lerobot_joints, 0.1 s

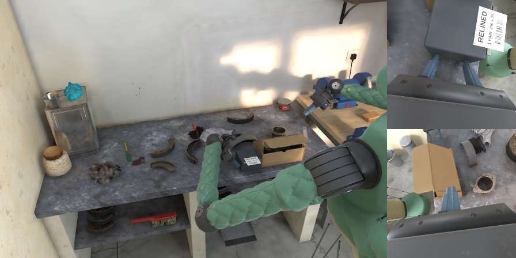R joints 47 57 -51 103 -79 63 -49, 776 -265 260, 13 70 -71, 98 -18 0, 0. L joints 33 32 -40 86 -101 81 -70, 787 163 41, -10 -60 -80, -99 15 1, 55. Torso joints 826. Base. Camera -413 845 1209, 78 -28 -57, -36 -93 -4
{"right_j1.pos": 46.9, "right_j2.pos": 57.2, "right_j3.pos": -50.6, "right_j4.pos": 102.9, "right_j5.pos": -78.9, "right_j6.pos": 62.9, "right_j7.pos": -49.2, "right_grip.pos": 0, "left_j1.pos": 33.3, "left_j2.pos": 32.5, "left_j3.pos": -39.6, "left_j4.pos": 85.7, "left_j5.pos": -100.9, "left_j6.pos": 81.2, "left_j7.pos": -70.1, "left_grip.pos": 50, "t1.pos": 825.8, "forward.pos": 0.0, "left.pos": 0.0, "turn_left.pos": 0.0}

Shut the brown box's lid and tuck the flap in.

{"right_j1.pos": 46.9, "right_j2.pos": 57.2, "right_j3.pos": -50.6, "right_j4.pos": 102.9, "right_j5.pos": -78.9, "right_j6.pos": 62.9, "right_j7.pos": -49.2, "right_grip.pos": 0, "left_j1.pos": 33.3, "left_j2.pos": 32.8, "left_j3.pos": -39.2, "left_j4.pos": 86.5, "left_j5.pos": -100.2, "left_j6.pos": 81.3, "left_j7.pos": -69.8, "left_grip.pos": 50, "t1.pos": 825.9, "forward.pos": 0.0, "left.pos": -0.1, "turn_left.pos": 0.0}
